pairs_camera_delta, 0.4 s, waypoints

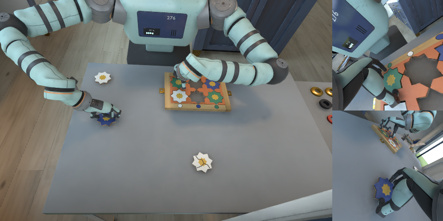R -215 27 708, -7 56 83, 100 1 8, 32, tips 13 8 92, 13 70 92, 6 37 55. L 53 -121 811, -5 54 84, 37 79 -48, 37, tips 13 -5 96, 13 -73 96, 5 -37 60. Base. Camera 1482, 7 -56 -83

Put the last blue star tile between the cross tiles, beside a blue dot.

R: position x=+13 y=-23 z=-28 rotation rx=-0.1 ry=-0.4 rz=-0.8 grip=-15 thumb thumb_x=+0 thumb_y=+11 thumb_z=-1 index index_x=+1 index_y=-10 index_z=-2 middle middle_x=+0 middle_y=+1 middle_z=-2 | L: position x=+6 y=-8 z=-30 rotation rx=-0.3 ry=+0.0 rz=+0.2 grip=+6 thumb thumb_x=+0 thumb_y=+3 thumb_z=+4 index index_x=+0 index_y=-4 index_z=+4 middle middle_x=+0 middle_y=+0 middle_z=+0 | base forward=+0 left=+0 turn_left=+0.0
